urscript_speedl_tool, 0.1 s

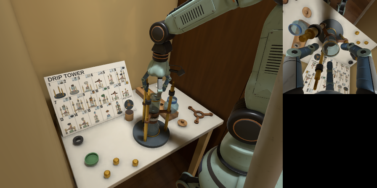R 80 400 607, -1 100 0, -82 0 -57, 67, tips 0 -42 146, 36 21 146, -36 20 147. Base. Camera 659, 2 56 83, 100 -4 0

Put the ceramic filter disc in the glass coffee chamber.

speedl(in_tool([-0.037, -0.133, -0.175, -0.03, -0.10, -0.39]), a=5)
rq_move(135)
set_thumb([0.000, 0.000, 0.000])
set_index([0.000, 0.000, 0.000])
set_middle([0.000, 0.000, 0.000])
set_base([0.000, 0.000, 0.00])
